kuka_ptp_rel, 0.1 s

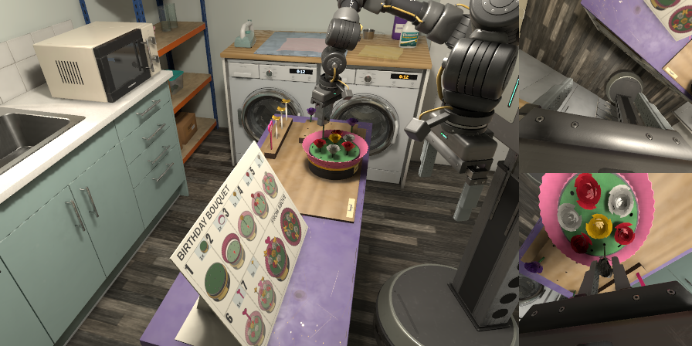R joints 114 26 -121 108 -69 10 -138, 520 -229 170, 7 -8 -99, 79 61 0, 23. L joints -33 139 39 101 -75 37 136, 486 405 348, 0 0 -100, 0 -100 0, 110. Torso joints 803. Camera 831 872 739, -7 -82 -57, -99 11 -4

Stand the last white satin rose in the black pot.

R: PTP_REL {A1 -0.57, A2 0.05, A3 -0.20, A4 -0.08, A5 0.26, A6 -0.60, A7 -0.08}
R: GRIP(20.9)
